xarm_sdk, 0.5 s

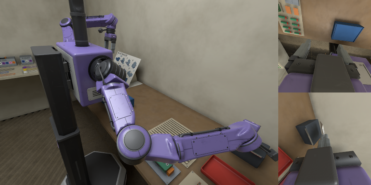R 470 -685 179, 91 -1 -42, 42 0 91, 0. L 329 264 362, -14 0 -99, 0 -100 0, 91. Base. Camera -169 -711 563, 57 68 -46, 78 -63 5
right.set_servo_cartesian([470.0, -685.2, 178.9, 115.1, 0.1, 89.3])
right.set_gripper_position(3)
left.set_servo_cartesian([328.7, 263.8, 361.8, -179.9, 8.1, 0.0])
left.set_gripper_position(827)
base.move(0.0, 0.0, 0.0)

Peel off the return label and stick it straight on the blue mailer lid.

right.set_servo_cartesian([474.5, -560.7, 180.7, 115.3, 0.1, 90.1])
left.set_servo_cartesian([329.2, 264.1, 361.6, -179.9, 8.0, 0.0])
